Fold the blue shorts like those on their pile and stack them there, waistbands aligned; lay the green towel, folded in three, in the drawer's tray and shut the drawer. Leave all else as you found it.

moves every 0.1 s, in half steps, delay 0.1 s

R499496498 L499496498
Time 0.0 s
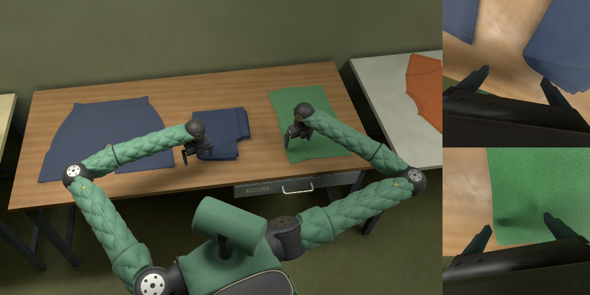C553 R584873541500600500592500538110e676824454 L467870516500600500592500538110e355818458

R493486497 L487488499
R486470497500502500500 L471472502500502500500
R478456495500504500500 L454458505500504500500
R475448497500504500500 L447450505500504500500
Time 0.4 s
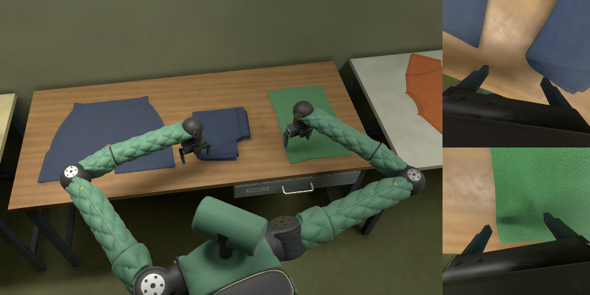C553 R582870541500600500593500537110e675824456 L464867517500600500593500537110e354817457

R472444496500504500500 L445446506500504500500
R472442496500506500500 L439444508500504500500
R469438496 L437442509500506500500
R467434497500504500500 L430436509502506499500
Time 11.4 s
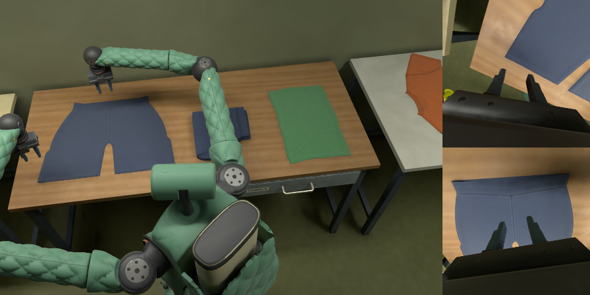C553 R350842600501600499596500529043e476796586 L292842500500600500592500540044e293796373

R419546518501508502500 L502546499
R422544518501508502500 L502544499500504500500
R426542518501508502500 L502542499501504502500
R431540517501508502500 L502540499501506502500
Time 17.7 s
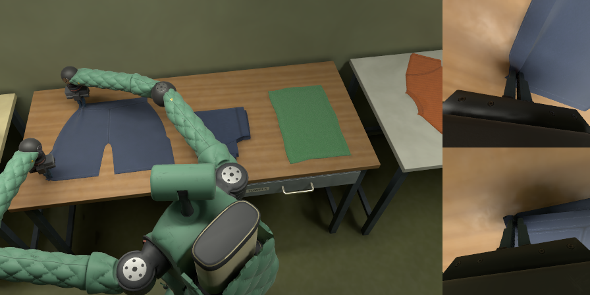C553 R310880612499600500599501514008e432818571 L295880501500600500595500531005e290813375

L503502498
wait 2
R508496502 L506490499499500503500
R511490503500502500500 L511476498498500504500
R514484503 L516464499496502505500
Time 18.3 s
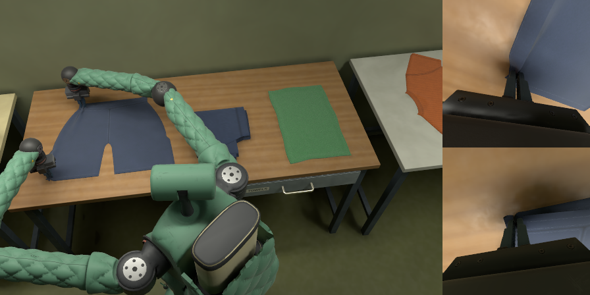C553 R311880612499600500599501514006e432818571 L295880501500600500595500531004e290812375

R514478503499500503490 L520458502498502504500
R515474502499500506500 L523456502498502504500
R515474502499500506500 L524456501498502504500
R518474503500500504500 L527456502499504506500
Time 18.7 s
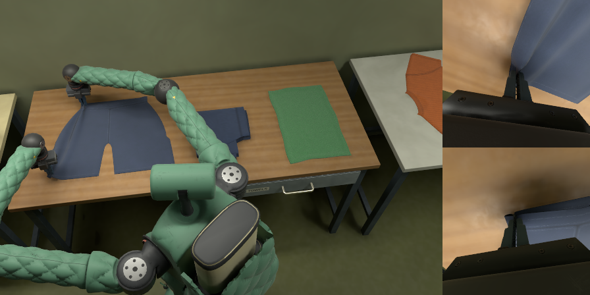C553 R313877612498600500599503514004e436816574 L299873502497600499595504530004e291808376

R517474501500500504500 L531456504499504506500e505480523
R520474502499502506500 L535452504499504506500e507474526
R523476502499502506500 L536450505499502506500
R525474503500500507500 L541450505497502507500
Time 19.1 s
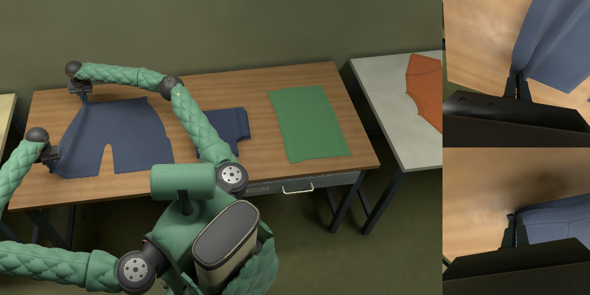C553 R315872613494600499599506513004e441813576 L304864502493600498596507527004e292803378

R523472502500500507500 L544452506497504507500
R525470503498500508500 L548450505497504507500
R527472502498500508500 L550452504499504506500
R530472503500500507500 L553450505499504506500
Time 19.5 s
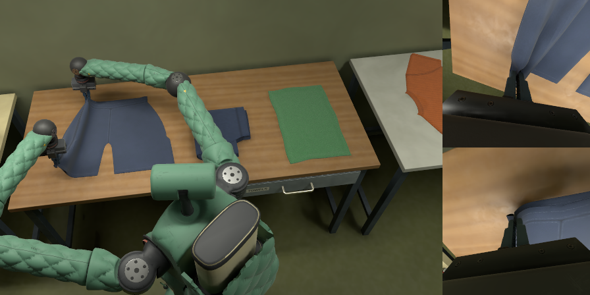C553 R320867613489599499599511513004e449812580 L313854504488599497596512525004e294797382

R530472503500500507500 L555450505497504507500
R530472503498500508500 L558452506498504508500e514468538
R534474505498500508500 L561452507498504508500e516468540
R537472503498500508500 L566452508498506508500e517468542
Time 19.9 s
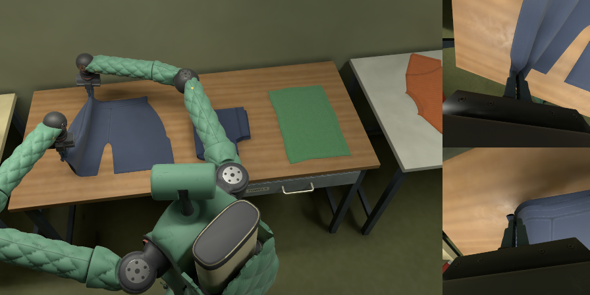C553 R326862614484599498598516513004e459810584 L324845505483599496596517522004e296790386

R537474503498500508500 L566454508497506507500e518472543
R537474503498500508500 L571456508499504506500e520468544
R535476504500500507500 L568458507500504507500e520472544
R537474503500500507500 L573460507498504508500e522472550
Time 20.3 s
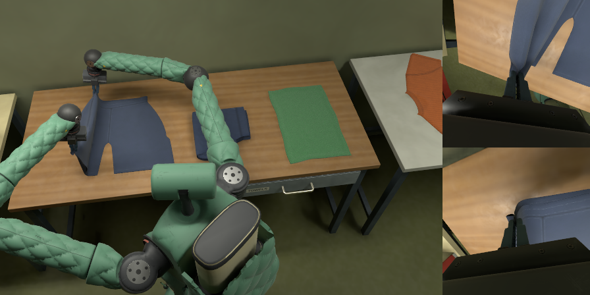C553 R332858615479598497597521513004e469809587 L336837507478598495596522518004e300781393

R536478501500500507500 L570466506498504508500e523474547
R526486500499500506500 L547478504
hold
hold
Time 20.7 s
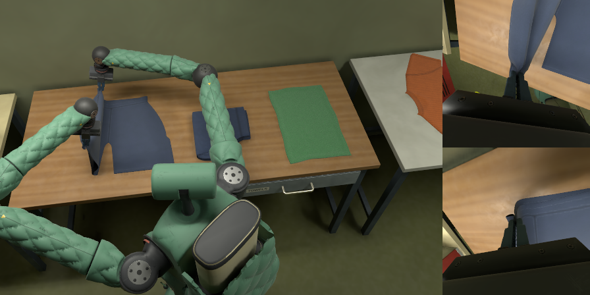C553 R340853616474596496596526513004e478809589 L351829509472596495595528515004e305774401

hold
hold
hold
R503494501
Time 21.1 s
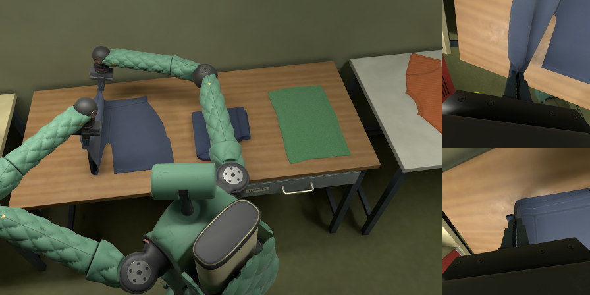C553 R340854616474597496596526513004e478809589 L350829509473596495595527516004e305774401

R503494501 L501496494
R503496501
R502496499
hold
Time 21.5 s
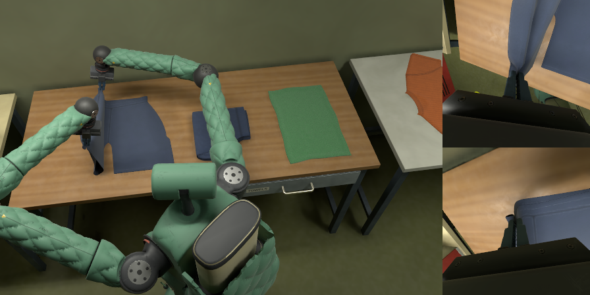C553 R341853617474596496596526513004e479809589 L351829509473596495595528515004e305774401

hold
hold
hold
hold
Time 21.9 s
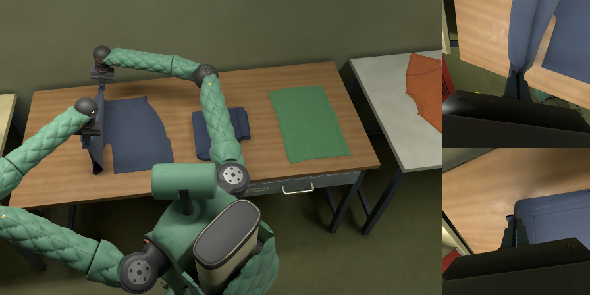C553 R341853617474596496596526513004e479809589 L351829509473596495595528516004e305774401

hold
hold
hold
hold
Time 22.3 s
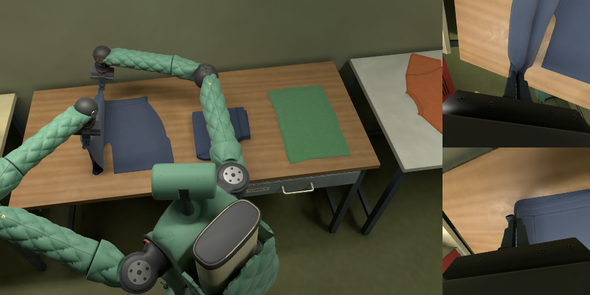C553 R341853617474596496596526513004e479809589 L351829509473596495595528516004e305774401

hold
hold
R513488494500500504500 L533486500499504503500
R525480494501500509500 L564478505500506507500
R539484499500500512500 L582484507501506509500
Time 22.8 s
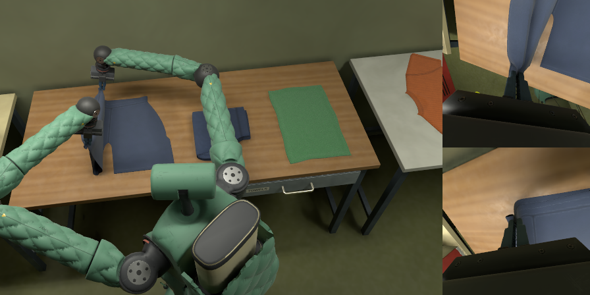C553 R342853616472596496595528513004e480809590 L354828509472596496595529514004e306774402

R543496501499500510500 L582502507500506507500
R540506503498500508500 L578516508498504508500e528492563
R536508501498500508500 L575524507498504508500e531492565
R536510501498500508500 L573526507500504507500e531494565
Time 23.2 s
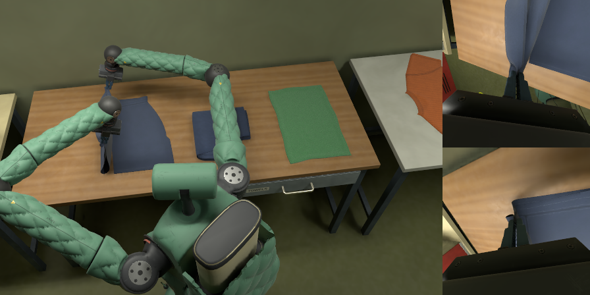C553 R350853617466594496593534513004e491811592 L371829512465594496593535511004e312769413

R539510502499500510500 L571528505500506507500e531500565
R536510501499500510500 L569530504500506507500e531504565
R536514501500500507500 L567536505500504507500e534508569
R534516502500500507500 L563536506500504507500e534508566
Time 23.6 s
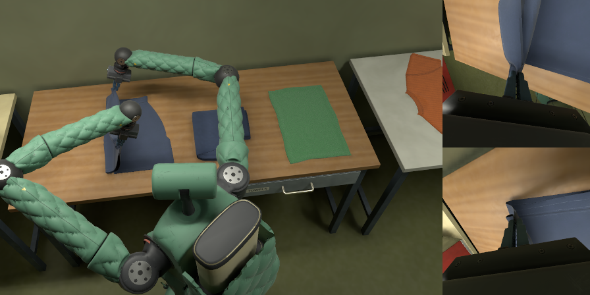C553 R358856618460591495591540512004e502815593 L386836513460592497591540507004e319766425

R532516501500500507500 L560538505500504507500
R530516503498500508500 L559538503500504507500
R529516501498500508500 L557538504500504507500
R528518499498500508500 L554538504499504506500
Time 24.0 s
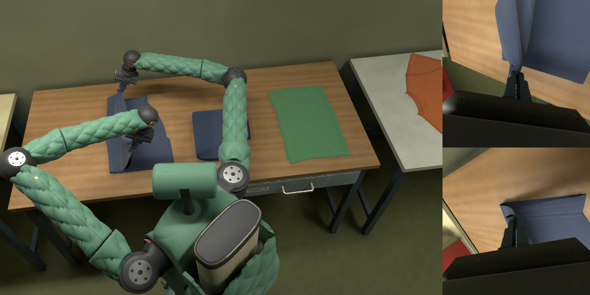C553 R365860619455589494588545512004e511818593 L398845515455589498589545504004e327766438

R526516500500500507500 L549538503499504506500
R522516501500500507500 L546540502499504506500
R522518501499500506500e522512498 L543542501501504506500
R522518501499500506500e518510498 L540540503501504506500
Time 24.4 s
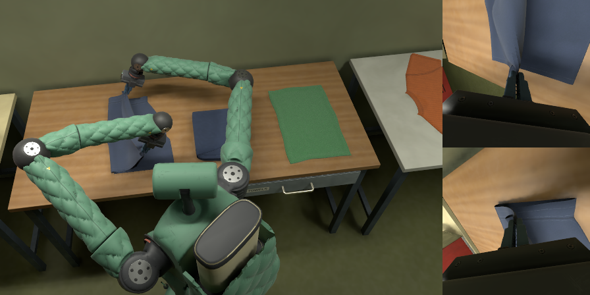C553 R369864620451587494586549512004e519822593 L407852516451587498587549502004e334769449

R521514499500500507500e518516498 L537538503501504506500e537518548
R519516500 L534538502499504506500e536516546
R516516499499500506500 L532538501500502504500
R513516499499500506500 L528536499500502504500
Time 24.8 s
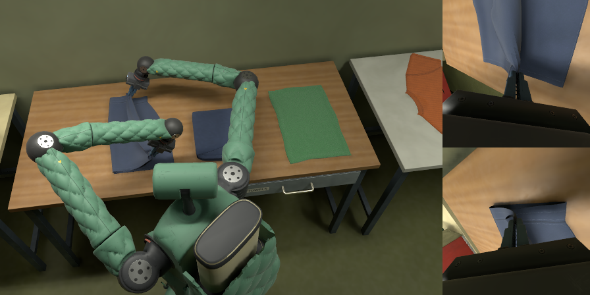C553 R374868620448585493584553512004e525823592 L416862518447585500585553499004e342771458

R512516500499500506500 L523536500500504504500
R511514498500500504500 L521534499500504504500
R509514499500502504500 L518532498
R506512499500502504500 L513530499499502503500
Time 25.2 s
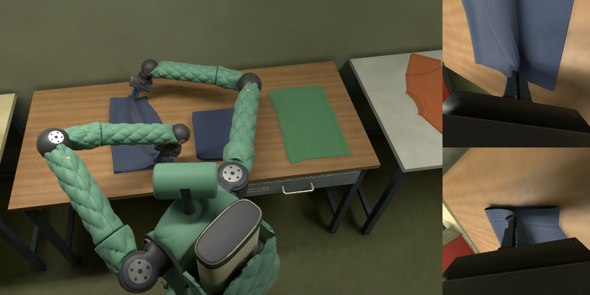C553 R376872620445583492583555511004e529826592 L420869518444583502583556498004e347774465

R504512500500500504500 L511528498499502503500
R503506498 L506516499
hold
hold
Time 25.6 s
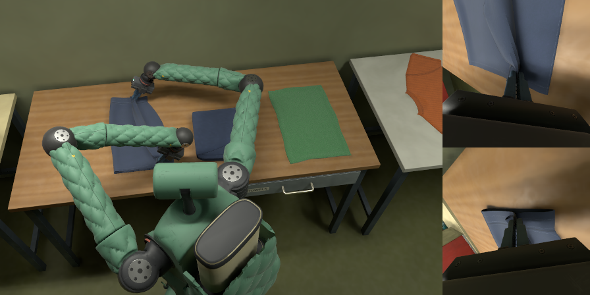C553 R377875621443582492581557511004e531828591 L422875519443582502582557497004e350777468

hold
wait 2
R499496498 L501498497
R496496498 L500498496
hold
